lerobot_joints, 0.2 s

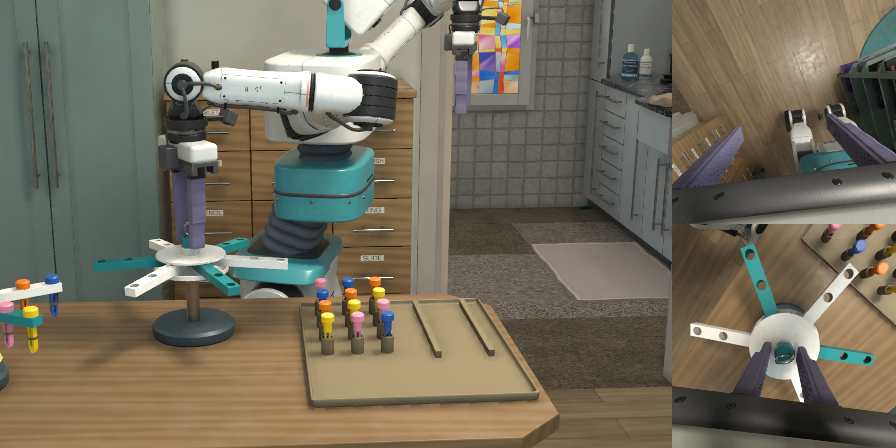R joints 108 51 66 112 76 95 149, -67 -583 167, 0 0 -100, 71 -71 0, 40. L joints 139 48 -101 117 130 -98 69, 320 190 292, 0 0 -100, 0 -100 0, 128. Torso joints 357. Base. Camera 495 -2139 620, -19 95 -25, 98 20 0
{"right_j1.pos": 107.9, "right_j2.pos": 50.9, "right_j3.pos": 65.7, "right_j4.pos": 112.4, "right_j5.pos": 75.7, "right_j6.pos": 94.8, "right_j7.pos": 148.6, "right_grip.pos": 31, "left_j1.pos": 138.8, "left_j2.pos": 48.3, "left_j3.pos": -101.5, "left_j4.pos": 117.3, "left_j5.pos": 130.1, "left_j6.pos": -98.2, "left_j7.pos": 68.7, "left_grip.pos": 100, "t1.pos": 356.7, "forward.pos": 0.0, "left.pos": 0.0, "turn_left.pos": 0.0}

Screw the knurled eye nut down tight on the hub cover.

{"right_j1.pos": 109.8, "right_j2.pos": 50.3, "right_j3.pos": 65.2, "right_j4.pos": 112.0, "right_j5.pos": 74.5, "right_j6.pos": 93.4, "right_j7.pos": 129.8, "right_grip.pos": 31, "left_j1.pos": 138.8, "left_j2.pos": 48.3, "left_j3.pos": -101.5, "left_j4.pos": 117.3, "left_j5.pos": 130.1, "left_j6.pos": -98.2, "left_j7.pos": 68.7, "left_grip.pos": 100, "t1.pos": 356.7, "forward.pos": -0.1, "left.pos": 0.0, "turn_left.pos": 0.0}
